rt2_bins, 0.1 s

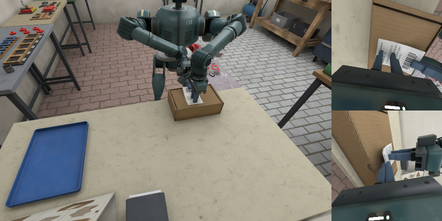R 494 44 101, 89 19 -43, 42 9 90, 0. L 569 61 92, 0 1 -100, -98 -20 0, 21. Base. Camera 1142 -86 618, -68 1 -73, 1 100 1

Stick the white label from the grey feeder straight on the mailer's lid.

0 128 128 128 128 127 128 218 128 128 128 128 128 128 208 128 128 128
